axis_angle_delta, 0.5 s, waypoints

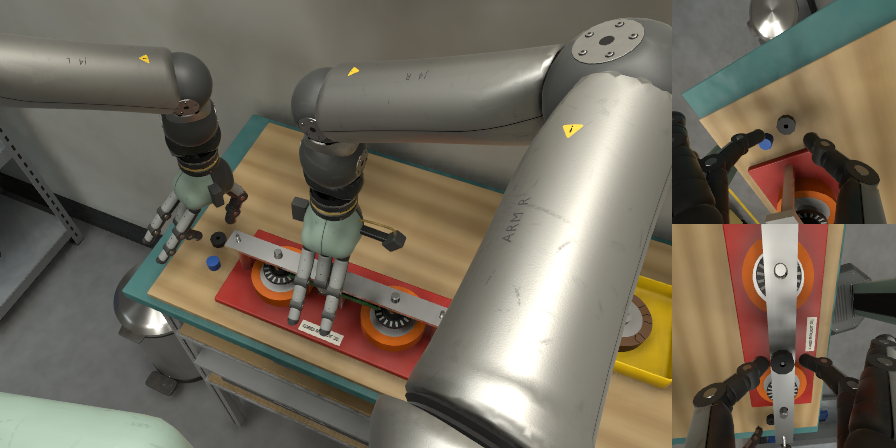R 496 -136 124, -7 2 -100, -98 20 7, 34, tips 0 -27 145, 23 98 133, 0 25 146, -23 99 133. L 588 87 67, -6 6 -100, 70 -71 -8, 44, tips 0 32 145, 23 -103 129, 0 -30 146, -23 -101 131. Base. Camera 80 -229 838, 57 12 -82, 16 -99 -4

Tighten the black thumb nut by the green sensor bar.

right position: 0.0 0.2 0.0; rotation: 0.00 -0.01 1.00 66.7; gripper: 3.4; thumb: 0.0 0.0 0.0; index: 0.0 0.5 -0.4; middle: 0.0 0.1 0.0; ring: 0.0 0.5 -0.4
left position: 0.0 -0.1 0.1; rotation: -0.91 0.30 -0.30 0.4; gripper: 4.4; thumb: 0.0 0.0 0.0; index: 0.0 0.0 0.0; middle: 0.0 0.0 0.0; ring: 0.0 -0.3 -0.3
base: 0.0 0.0 0.0
